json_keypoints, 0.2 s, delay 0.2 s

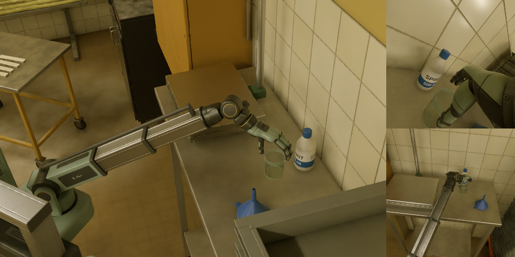R 404 -812 102, 1 -26 -97, 5 -96 26, 91, tips 15 -6 124, 21 99 125, 4 100 125, -12 101 122. Camera -800 -1262 1302, 64 42 -65, 50 -86 -7
{"arm": {"points": [402.3, -780.4, 217.4, 400.7, -758.1, 87.1, 406.7, -865.2, 116.0], "thumb": [15.2, -6.2, 124.3], "index": [21.0, 99.5, 125.5], "middle": [4.0, 100.4, 125.2], "ring": [-12.4, 101.0, 121.6]}}

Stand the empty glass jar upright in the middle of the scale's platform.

{"arm": {"points": [402.5, -780.3, 203.7, 400.8, -757.7, 73.4, 406.9, -865.3, 102.4], "thumb": [15.2, -6.4, 124.2], "index": [21.0, 99.7, 125.4], "middle": [4.0, 99.8, 125.3], "ring": [-12.5, 100.8, 121.7]}}
